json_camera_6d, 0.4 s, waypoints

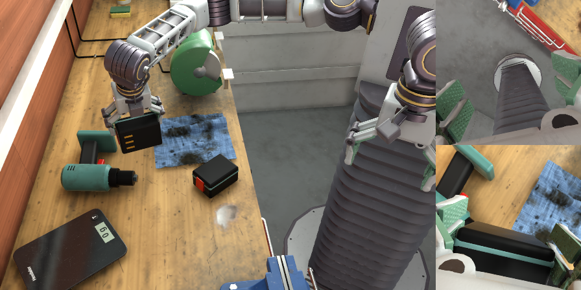R -216 -60 1009, -12 49 86, 93 -26 28, 108. L 291 40 664, 0 74 67, -87 -33 36, 112. Camera 807, 0 -74 -67
{"right": {"position": [-0.216, -0.060, 1.009], "rotation": [-0.356, -0.831, 0.426, 0.926, -0.255, 0.276], "gripper": 0.108}, "left": {"position": [0.291, 0.040, 0.664], "rotation": [-0.490, 0.590, -0.642, -0.872, -0.328, 0.364], "gripper": 0.112}}

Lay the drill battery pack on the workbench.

{"right": {"position": [-0.173, 0.052, 0.987], "rotation": [-0.545, -0.762, 0.350, 0.817, -0.389, 0.426], "gripper": 0.090}, "left": {"position": [0.291, 0.040, 0.664], "rotation": [-0.490, 0.590, -0.642, -0.872, -0.328, 0.364], "gripper": 0.112}}
